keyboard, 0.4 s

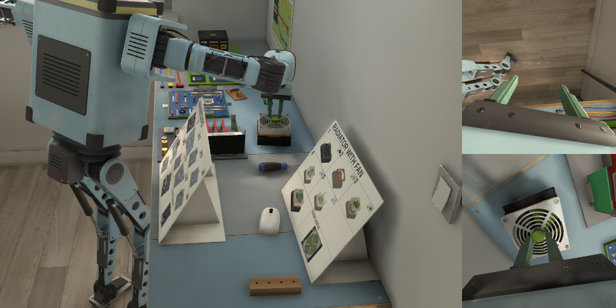R 186 927 1791, -1 100 0, -99 -1 15, 26. L -624 758 2076, -1 100 1, 20 -1 98, 82. Base. Camera 1021, 1 53 85, 100 -2 0

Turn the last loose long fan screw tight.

R> d24 w23 q44
